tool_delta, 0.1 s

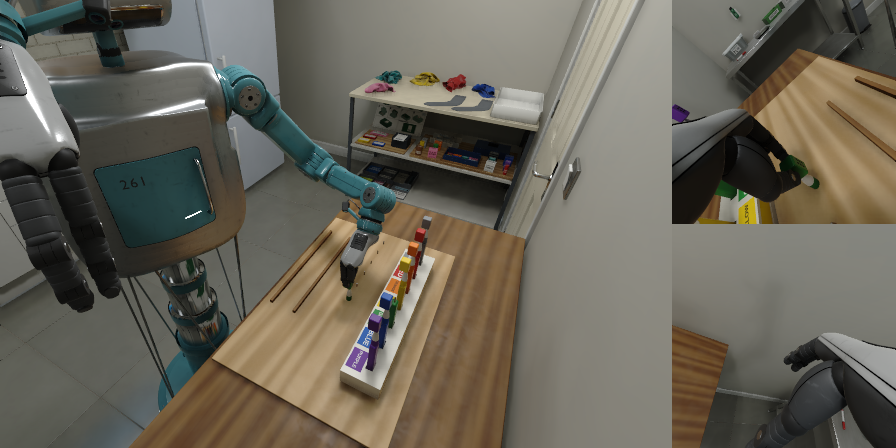R -189 177 207, 0 100 0, 58 0 -82, 96, tips 15 -12 123, 21 106 124, 4 106 125. L 55 652 620, -2 100 -3, 43 4 90, 2, tips 15 -36 123, 16 -62 125, 7 -45 63. Base. Camera 732, 2 61 80, 100 -3 0

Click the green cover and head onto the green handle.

R501502501500500500500 L501501505499501500498t505466483i507535481 B500500500
